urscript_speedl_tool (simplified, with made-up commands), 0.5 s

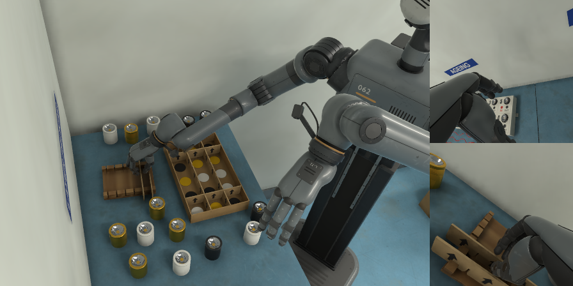R -161 1128 939, -4 100 0, -97 -4 -23, 11, tips 17 33 124, 25 61 125, 6 60 124, -13 40 67. L 197 651 462, 0 100 0, 63 0 78, 96, tips 17 13 122, 29 -106 123, 6 -107 125, -18 -107 121. Base. Camera 1186, 7 71 70, 100 -9 0

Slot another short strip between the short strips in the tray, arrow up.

right: speedl(in_tool([0.000, -0.001, 0.008, 0.00, 0.00, 0.00]), a=5)
right: rq_move(225)
right: set_thumb([0.000, 0.000, 0.000])
right: set_index([0.000, 0.000, 0.000])
right: set_middle([0.000, 0.000, 0.000])
right: set_ring([0.000, 0.000, 0.000])
left: speedl(in_tool([0.000, 0.000, 0.000, 0.00, 0.00, 0.00]), a=5)
left: rq_move(0)
left: set_thumb([0.000, 0.000, 0.000])
left: set_index([0.000, 0.000, 0.000])
left: set_middle([0.000, 0.000, 0.000])
left: set_ring([0.000, 0.000, 0.000])
set_base([0.000, 0.000, 0.000])
